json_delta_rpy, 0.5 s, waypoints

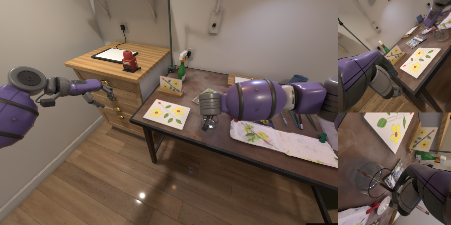R 494 -355 116, 0 -83 -56, 92 22 -33, 0, tips 18 37 106, 19 54 108, 6 45 63, -10 43 56. L 619 132 190, 13 -25 -96, -45 85 -28, 32, tips 15 -23 124, 21 -70 126, 4 -70 125, -13 -71 122. Base. Camera 176 -22 523, 66 -19 -72, -28 -96 0

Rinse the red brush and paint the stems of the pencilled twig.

{"right": {"position": {"x": 12.1, "y": 3.4, "z": 5.4}, "rotation": {"roll": 0.1, "pitch": 0.0, "yaw": -0.1}, "thumb": {"thumb_x": 0.7, "thumb_y": 11.0, "thumb_z": -5.1}, "index": {"index_x": 2.9, "index_y": -13.3, "index_z": -10.5}, "middle": {"middle_x": 0.0, "middle_y": 0.1, "middle_z": 0.0}, "ring": {"ring_x": 0.0, "ring_y": 0.0, "ring_z": -0.1}}, "left": {"position": {"x": -0.3, "y": -0.2, "z": -0.5}, "thumb": {"thumb_x": 0.0, "thumb_y": -0.2, "thumb_z": 0.0}, "middle": {"middle_x": 0.0, "middle_y": -0.1, "middle_z": 0.0}, "ring": {"ring_x": -0.1, "ring_y": 0.1, "ring_z": 0.0}}}
